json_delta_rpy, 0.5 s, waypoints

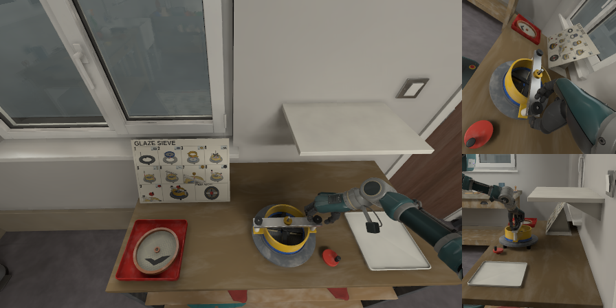R 456 -339 147, 1 -1 -100, 34 94 0, 39, tips 15 19 124, 24 74 125, 7 74 125, -10 40 67, -22 39 60. Base. Camera 133 -10 820, 71 -3 -71, -4 -100 0

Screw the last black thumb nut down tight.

{"arm": {"position": {"x": -0.1, "y": 1.0, "z": 0.3}, "rotation": {"roll": 0.1, "pitch": 0.1, "yaw": 9.5}, "thumb": {"thumb_x": 0.1, "thumb_y": 0.4, "thumb_z": 0.7}, "index": {"index_x": 0.0, "index_y": -0.1, "index_z": 0.0}, "middle": {"middle_x": 0.0, "middle_y": 0.5, "middle_z": 0.1}, "ring": {"ring_x": 0.0, "ring_y": 0.0, "ring_z": 0.1}, "little": {"little_x": 0.2, "little_y": 0.0, "little_z": 0.1}}, "base": {"forward": 0.0, "left": -0.1, "turn_left": 0.0}}
